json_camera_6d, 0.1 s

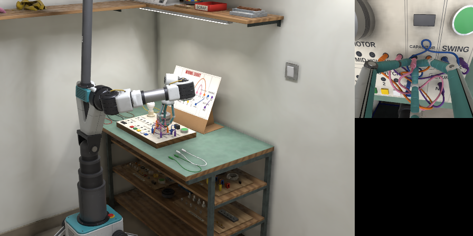R -80 44 2945, -14 92 35, 15 37 -92, 5, tips 0 -11 199, 7 7 199, -3 5 197. Base. Camera 1935, 0 -94 -34
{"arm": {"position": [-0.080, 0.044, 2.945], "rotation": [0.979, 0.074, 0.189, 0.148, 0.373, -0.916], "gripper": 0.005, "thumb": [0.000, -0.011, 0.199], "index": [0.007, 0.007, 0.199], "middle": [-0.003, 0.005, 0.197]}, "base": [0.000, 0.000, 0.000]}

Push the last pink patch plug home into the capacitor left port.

{"arm": {"position": [-0.083, 0.047, 2.946], "rotation": [0.979, 0.076, 0.189, 0.148, 0.372, -0.916], "gripper": 0.000, "thumb": [0.000, 0.003, 0.195], "index": [-0.008, -0.005, 0.192], "middle": [0.007, -0.004, 0.193]}, "base": [0.000, 0.000, 0.000]}
